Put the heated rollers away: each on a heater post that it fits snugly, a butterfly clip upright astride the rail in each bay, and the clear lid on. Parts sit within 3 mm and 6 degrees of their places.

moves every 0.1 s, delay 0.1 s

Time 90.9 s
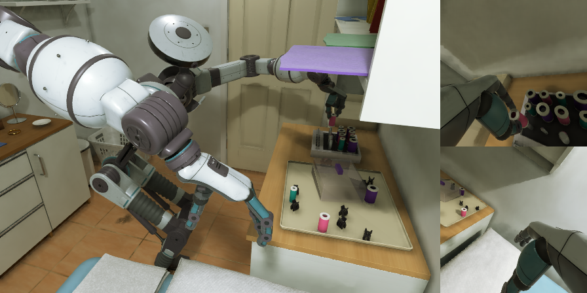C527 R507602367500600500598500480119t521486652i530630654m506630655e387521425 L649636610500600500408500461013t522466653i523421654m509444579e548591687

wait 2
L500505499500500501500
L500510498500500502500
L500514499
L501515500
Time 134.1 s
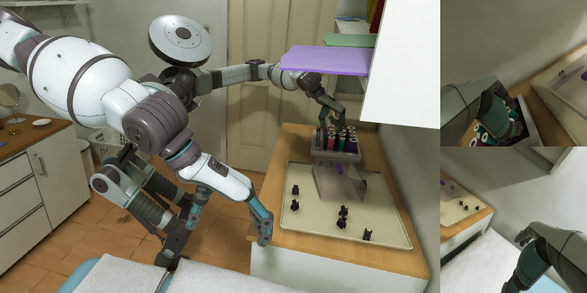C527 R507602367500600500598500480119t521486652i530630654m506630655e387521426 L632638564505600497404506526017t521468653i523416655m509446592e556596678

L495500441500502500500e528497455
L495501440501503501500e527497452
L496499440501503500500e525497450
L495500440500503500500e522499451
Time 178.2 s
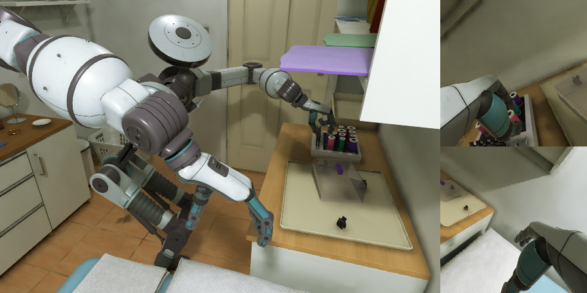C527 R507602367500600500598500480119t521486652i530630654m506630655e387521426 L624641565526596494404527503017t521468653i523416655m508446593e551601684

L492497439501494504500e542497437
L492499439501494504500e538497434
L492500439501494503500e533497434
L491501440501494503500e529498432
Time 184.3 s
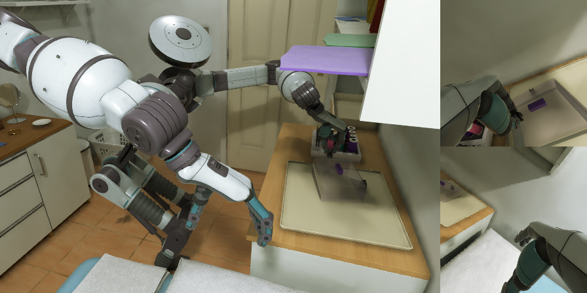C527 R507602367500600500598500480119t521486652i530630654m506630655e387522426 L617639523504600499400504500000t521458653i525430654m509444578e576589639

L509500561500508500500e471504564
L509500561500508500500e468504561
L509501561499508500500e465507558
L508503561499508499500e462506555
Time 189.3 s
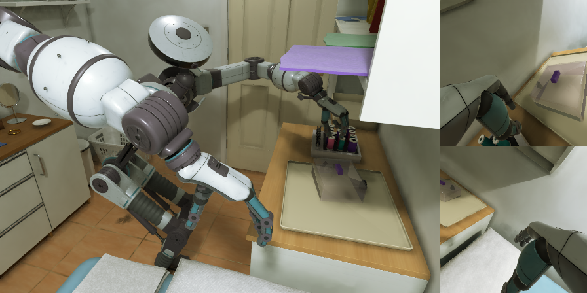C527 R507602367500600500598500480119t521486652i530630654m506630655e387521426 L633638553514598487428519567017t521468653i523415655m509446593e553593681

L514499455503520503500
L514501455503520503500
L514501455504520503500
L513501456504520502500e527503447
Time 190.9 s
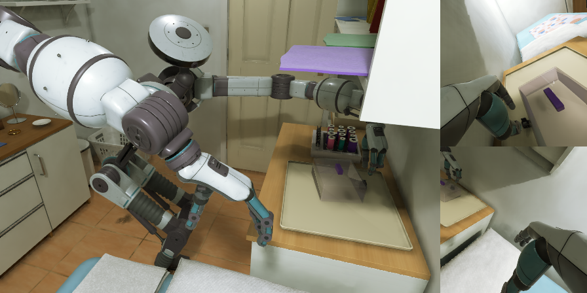C527 R507602367500600500598500480119t521486652i530630654m506630655e387521425 L648649501500600500501500600017t521468653i523415655m509446593e581601613

hold
hold
hold
L500511501
L500522500
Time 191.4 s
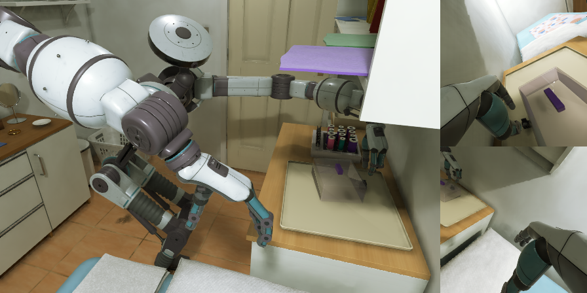C527 R507602367500600500598500480119t521486652i530630654m506630655e387521425 L648649501500600500501500600017t521468653i523415655m509446593e581601613

L500534500500499501500e499516501
L500534500t500497500i500502500e499515501
L500529501t500494500i500505500e499514501
L500519500i500505500e499510500
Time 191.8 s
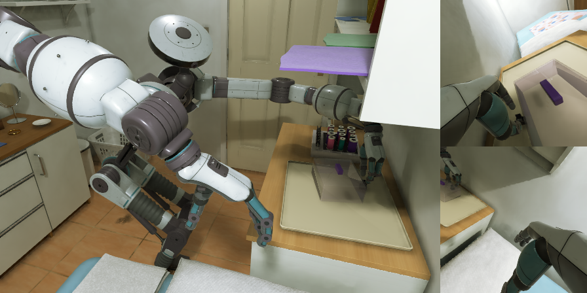C527 R507602367500600500598500480119t521486652i530630654m506630655e387521425 L648662501499600500500500600015t521466654i523416655m509446593e580607613

L500509500t500495500i500506500e500506499
Lt500495500i501505500e500501500
Lt500495500i501506500
Lt500495500i501506500
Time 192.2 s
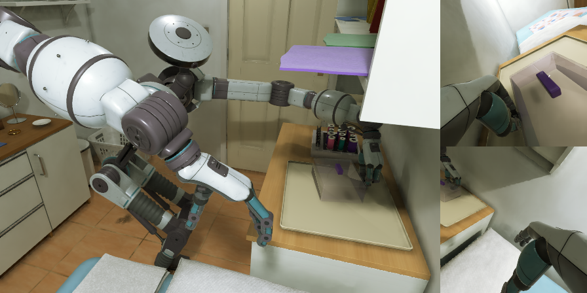C527 R507602367500600500598500480119t521486652i530630654m506630655e387521426 L648665501499600500500500600006t521460654i523423655m509446593e580609613

Lt500495500i501505500
Lt500497499i500503499
Lt501493497i501507497m500500497
Lt501489496i501511496m500501496
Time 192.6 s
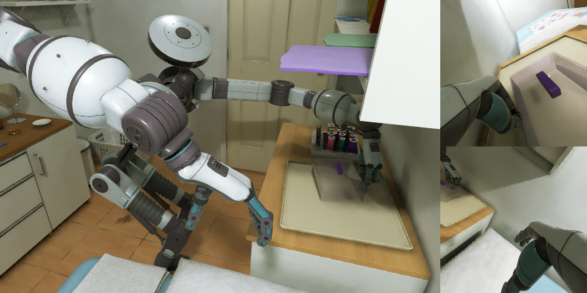C527 R507602367500600500598500480119t521486652i530630654m506630655e387521426 L648665501499600500500500600000t521457654i524427655m509446593e580609613

Lm500501496
Lt501489497i502510497m500500496
Lm500500496
L500494500m500500496
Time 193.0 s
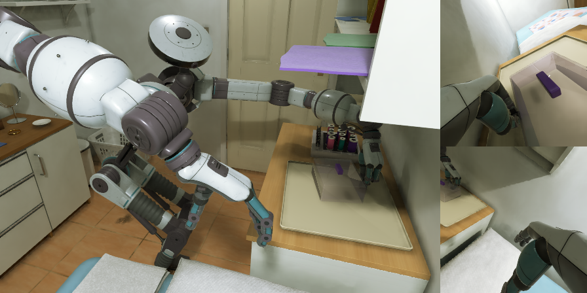C527 R507602367500600500598500480119t521486652i530630654m506630655e387521426 L648665501499600500500500600000t521456653i524428655m509446587e580609613

L500483500t501490497m500500496
L499468501500496500500
L498456503499488500500m500500496e500473517
L497448509499482500500e497465529
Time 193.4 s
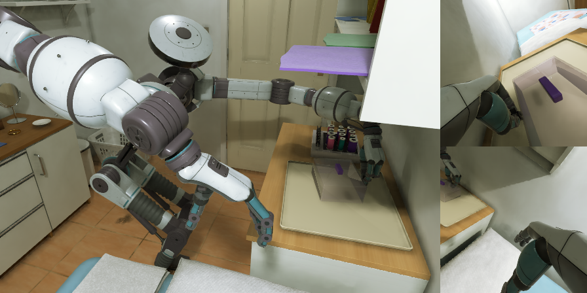C527 R507602367500600500598500480119t521486652i530630654m506630655e387521425 L648657501499600500497500600000t521455653i525428655m509446583e580603616

L495448517499480500500e495463535
L491453524499480500500m500499498e492466540
L489459531499480500500e488469546
L487466538499480500500e485473550
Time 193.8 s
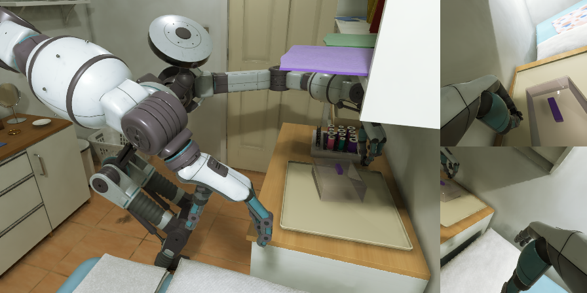C527 R507602367500600500598500480119t521486652i530630654m506630655e387521425 L646639507500600499472501596000t521455653i525428655m509446580e579592627

L485474545499480500500e482475552
L483481548499480500500
L483486550499480500500
L482493551499480501500
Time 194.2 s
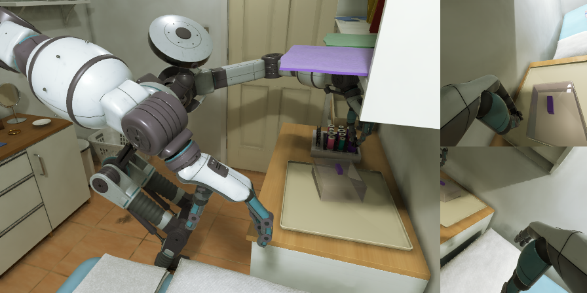C527 R507602367500600500598500480119t521486652i530630654m506630655e387521425 L640627524502600497447503584000t521455653i525428655m509445579e572581647

L483497551499480500500e474492547
L482500551500480500500e473492544
L482503551500480500500e472497543
L482506551500480500500e472501540
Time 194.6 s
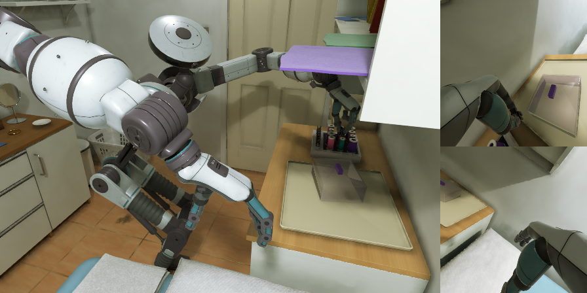C527 R507602367500600500598500480119t521486652i530630654m506630655e387522425 L633626544503600496425505566000t521455653i525428655m509445579e561578667

L483513550500480500500e473504536
L484520547500480500500e475508532
L486527542500480500500e478510527
L488535533500480500500
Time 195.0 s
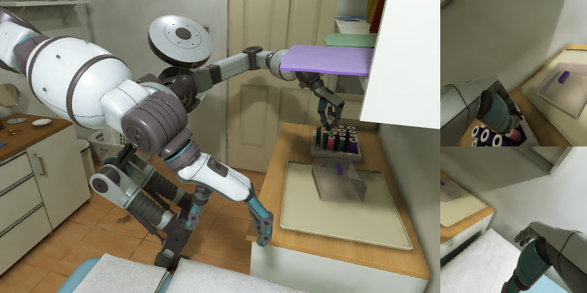C527 R507602367500600500598500480119t521486652i530630654m506630655e387521425 L626630564505600495410506542000t521455653i525428655m509445579e550580683

L492541522501482500500
L497537511501487500500
L500529503501493500500
L500519500
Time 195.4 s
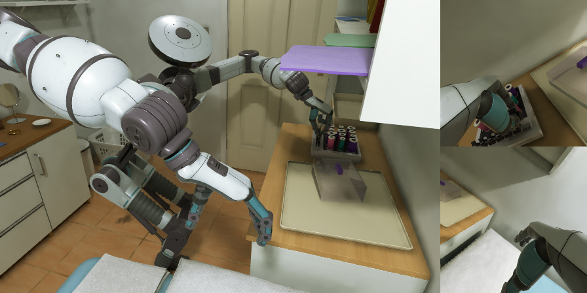C527 R507602367500600500598500480119t521486652i530630654m506630655e387521426 L622646575506600496402507518000t521455653i525428655m509445579e547587688

L500512500
L499506500e501500499
L500502500e501498498
Lt502490497m500499500e500498500
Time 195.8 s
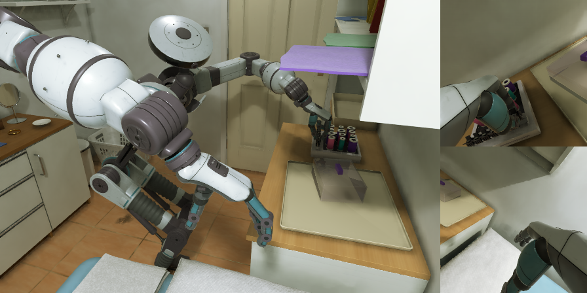C527 R507602367500600500598500480119t521486652i530630654m506630655e387522426 L622650575506600497402507517000t521455653i525428655m509445579e547588688

hold
hold
hold
hold
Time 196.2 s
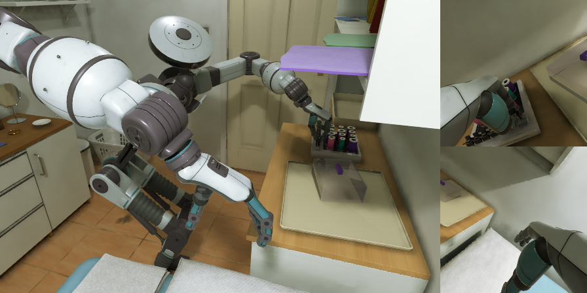C527 R507602367500600500598500480119t521486652i530630654m506630655e387522426 L622650575506600497402507517000t522455653i525428655m509444579e547588688

hold
L500504500501499500500
L499508500501498500500
L499511500
L500511500
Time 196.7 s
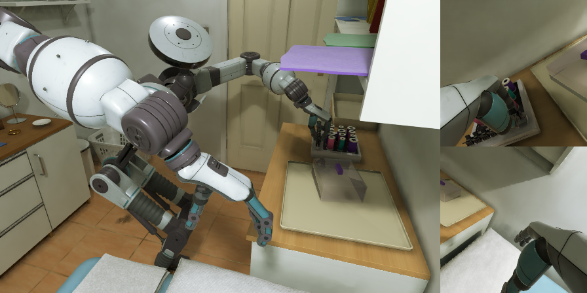C527 R507602367500600500598500480119t521486652i530630654m506630655e387522426 L622651575506600498402507516000t522455653i525428655m509444579e548588687

L500510500
L500509500t502493498i501508498
L500507500t500497499i500503499
Lt500501500i500499500
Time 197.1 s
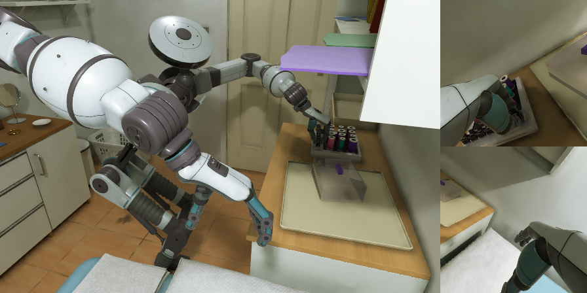C527 R507602367500600500598500480119t521486652i530630654m506630655e387522426 L622656575506600498401507516000t522456653i525427655m509444579e548590687

L500501500
L500500500500500499500t500501500i500499500
L500500500499500496500
L499500500498500494500t500503500i500497500
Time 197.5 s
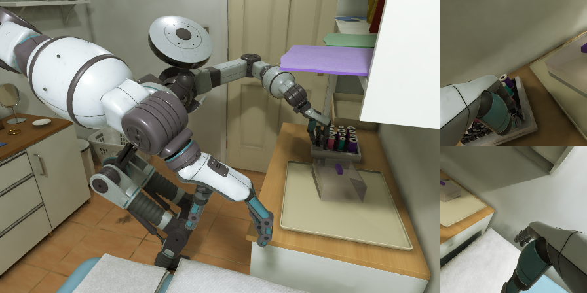C527 R507602367500600500598500480119t521486652i530630654m506630655e387522426 L622657575507600498402508516002t522457653i524426655m509444579e548591687

L499500501498500495500t500507500i499494500m500501503
L499500500t500507500m500502505
L500500500500500499500t500504500m500500507e499497501
Lm500500504
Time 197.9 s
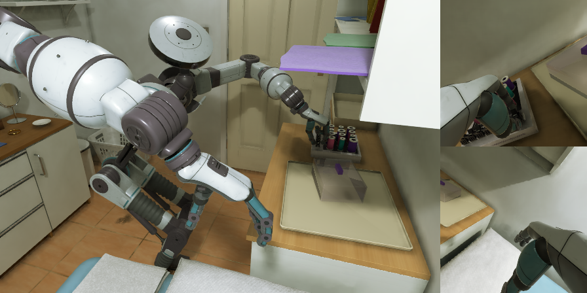C527 R507602367500600500598500480119t521486652i530630654m506630655e387522426 L622656575513599496402513516011t522464653i524420655m509446583e547592689

Lm500502505
Lm500502505
hold
L500498500m500500503
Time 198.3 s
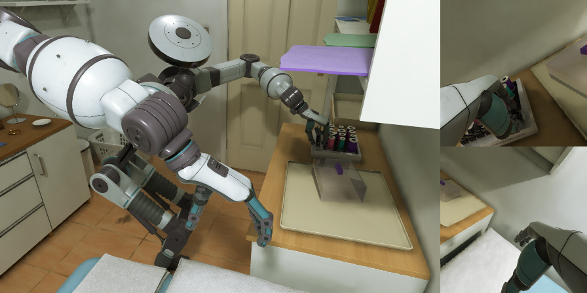C527 R507602367500600500598500480119t521486652i530630654m506630655e387521425 L622657575513599496402514516011t522465653i524420655m509447589e547591688

L500490500m500499502
L500479500
L500466499501500501500m499499502
L500458495501500503500e503480495
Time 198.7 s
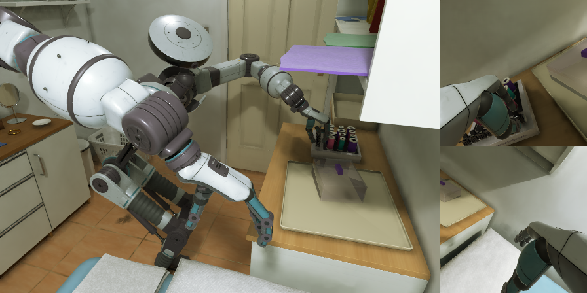C527 R507602367500600500598500480119t521486652i530630654m506630655e387521426 L622653575513599496402514516011t522465653i524420655m509447592e546590689

L501465484502500507500m500499501e514477483
L502477474502500509500e521480473
L502490474503500509500e521486474
L501496482502500506500e515492480
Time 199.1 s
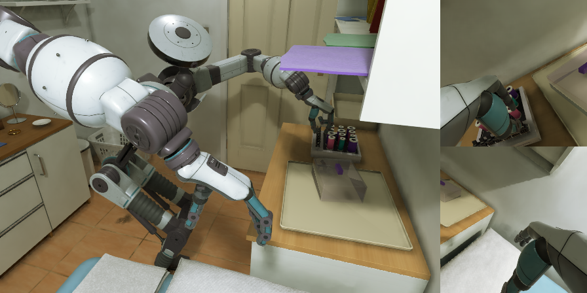C527 R507602367500600500598500480119t521486652i530630654m506630655e387521425 L622639568504600498401504516011t522465653i524420655m509446593e553581680

L500499492e507496490
hold
L500499501
hold
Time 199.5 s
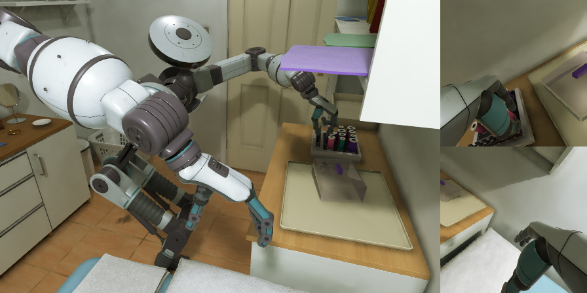C527 R507602367500600500598500480119t521486652i530630654m506630655e387522426 L622638565500600500401500516012t522465653i524420655m509446593e554580678

hold
hold
Li499499500
Lt500505501i499492501m500500504
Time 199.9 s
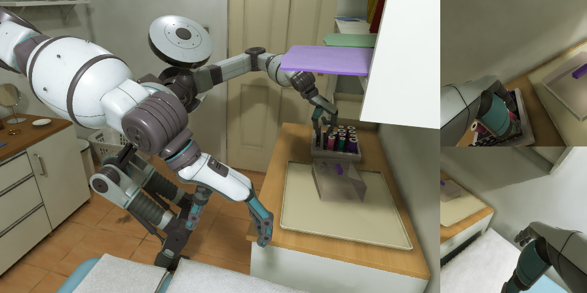C527 R507602367500600500598500480119t521486652i530630654m506630655e387522426 L622638565500600500401501516012t522465653i523419655m509446593e554580678

Lt499520503i499477503m499498523
Lt500532502i504464501m497473550
Lt500541498i505463497m495433553
Lt501530496i507475496m499437533
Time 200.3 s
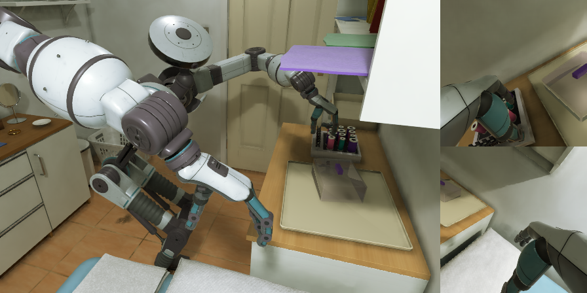C527 R507602367500600500598500480119t521486652i530630654m506630655e387522426 L622638565500600500401501516060t521490656i525388657m506431635e554580678

Lm501461508
Lm501481500
hold
hold
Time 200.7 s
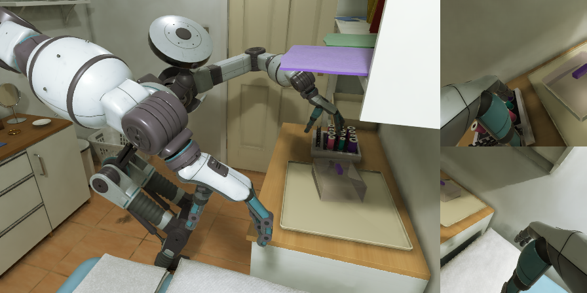C527 R507602367500600500598500480119t521486652i530630654m506630655e387522426 L622638565500600500401501516119t522513652i530372654m506373655e554580678

L500498495t500497501i500503501m500506500
L500496490t500494501i500507500m500511499
L500495485t500491501i500509500m500511500
L500495483t499490500i500509499m500509500
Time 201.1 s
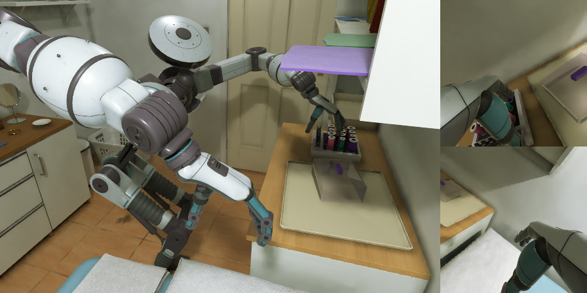C527 R507602367500600500598500480119t521486652i530630654m506630655e387522426 L622637563500600499401501516109t522509653i530379655m506379654e555580677

L499497478500499500500t499490500i500509500m500509500
L499498474t500490500i500510500m500510500
L500499470500499500500t500490500i500510500m500511500e516493473
L500498469500499500500t500489500i500510500m500511500e515491473
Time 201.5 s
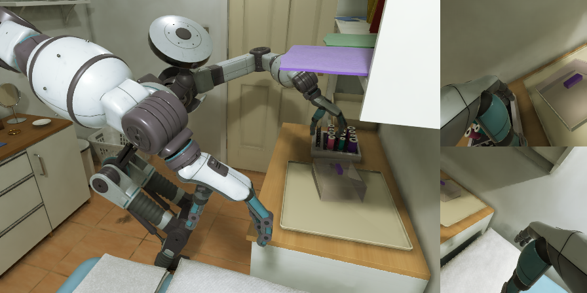C527 R507602367500600500598500480119t521486652i530630654m506630655e387521426 L622636553500600500401500515084t521496653i530391655m506391655e560579670

L500498469t500489500i500510500m500511500
L499500470500499500500t500489500i500511500m500511500
L500500470t500490500i500511500m500511500
L500499469500499500500t500491500i500511500m500511500e513496471
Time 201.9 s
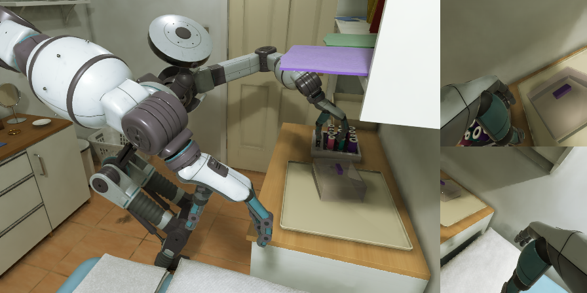C527 R507602367500600500598500480119t521486652i530630654m506630655e387521425 L622635541500600500401500513056t521482653i530404655m506406655e566576659

L500499469500499500500t500491500i500510500m500505500e512494470
L499499469t500490500i500505500m500505500e511494470
L499500469500499499500t500499500m500502500
L500500469t501490498i500508498m500507499
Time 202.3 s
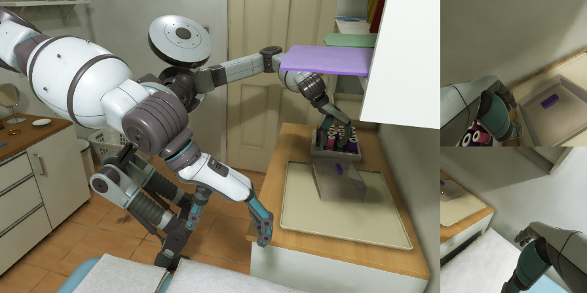C527 R507602367500600500598500480119t521486652i530630654m506630655e387521426 L622635528500600500401500512036t521471653i530415655m506415655e571575647

L500502469500499500500t500499500i500501500m500501500
L500502470500499500500t500497500i500501500m500501500e508497471
L499503470500498500500t500490498i500505499m500502499
L499503471t499500500i500499500m500499500
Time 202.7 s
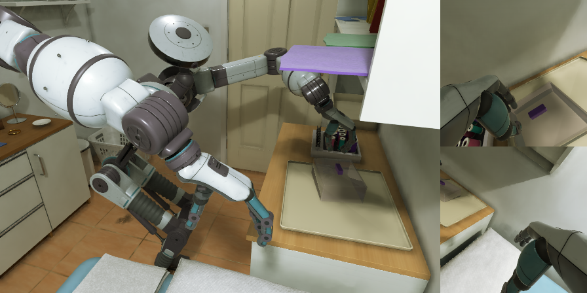C527 R507602367500600500598500480119t521486652i530630654m506630655e387521425 L622636515500600500401500510026t522465653i530419654m506418654e575574632

L500506474t500503501
L500507479
L500509484
L500510488499499499500e502501489
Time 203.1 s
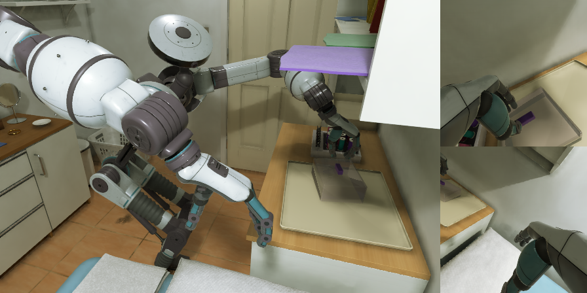C527 R507602367500600500598500480119t521486652i530630654m506630655e387521425 L622638506500600500400500509030t521468653i530417654m506417654e577575624

L500510493e502503491
L500509496e501502495
L500509498e501504498
L501506499e501504498
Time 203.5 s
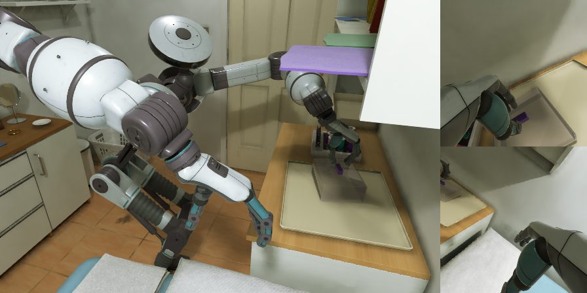C527 R507602367500600500598500480119t521486652i530630654m506630655e387522426 L622642503500600500400500508031t522468653i530417654m506417654e578577620

Le501505499
hold
L500499500500500500500
hold
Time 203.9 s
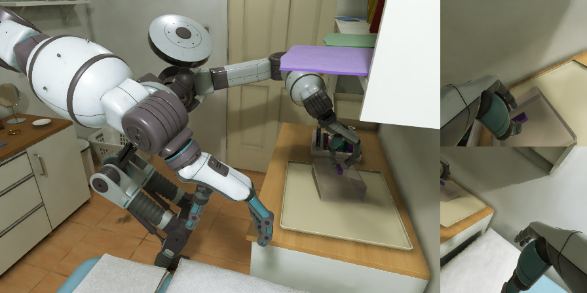C527 R507602367500600500598500480119t521486652i530630654m506630655e387521426 L622643503501600499400501509031t522468653i530417654m506417654e578577620

hold
hold
L499506501
L499512502500501500500t500497499m500501500
L499515502t500494499i500503500m500505500
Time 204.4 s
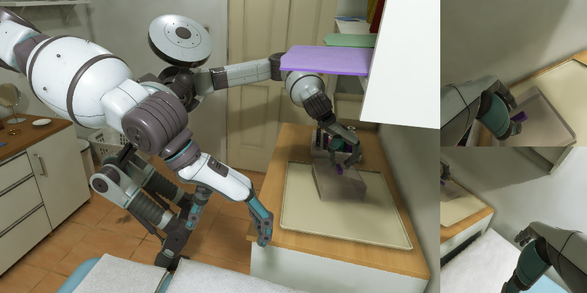C527 R507602367500600500598500480119t521486652i530630654m506630655e387521425 L621646504500600500400500509030t522467653i530417654m506417654e578579620

L500511501t500495500
L500506500i500504500m500505500
Lt500497500i500504500m500505500
Lt500496500m500505500
